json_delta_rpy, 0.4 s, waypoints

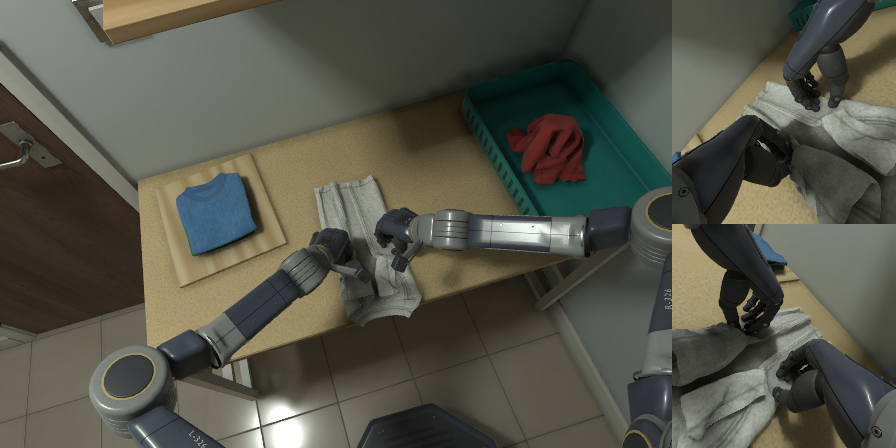R 565 -46 819, -3 8 -100, 89 46 1, 14, tips 15 33 125, 21 60 125, 4 62 126, -13 61 122, -28 63 109. L 563 69 818, -3 -8 -100, -89 45 -1, 5, tips 15 -37 124, 21 -56 125, 4 -57 125, -13 -51 121, -28 -53 110. Base. Camera 201 97 1687, 47 -4 -88, -25 -96 -9

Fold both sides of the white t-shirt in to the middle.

{"right": {"position": {"x": -8.6, "y": -0.4, "z": -1.9}, "rotation": {"roll": 0.0, "pitch": 0.4, "yaw": 0.0}, "thumb": {"thumb_x": 0.1, "thumb_y": -1.4, "thumb_z": 0.7}, "index": {"index_x": -0.6, "index_y": 0.7, "index_z": 0.4}, "middle": {"middle_x": 0.1, "middle_y": -2.5, "middle_z": -0.1}, "ring": {"ring_x": 0.0, "ring_y": 0.4, "ring_z": 0.0}, "little": {"little_x": 0.1, "little_y": 0.5, "little_z": 0.0}}, "left": {"position": {"x": -8.0, "y": 0.5, "z": -1.6}, "rotation": {"roll": 0.0, "pitch": 0.3, "yaw": 0.0}, "thumb": {"thumb_x": 0.0, "thumb_y": 0.9, "thumb_z": 0.3}, "middle": {"middle_x": 0.1, "middle_y": 0.9, "middle_z": -0.1}, "ring": {"ring_x": 0.0, "ring_y": 0.1, "ring_z": 0.0}, "little": {"little_x": 0.0, "little_y": 0.1, "little_z": 0.0}}}
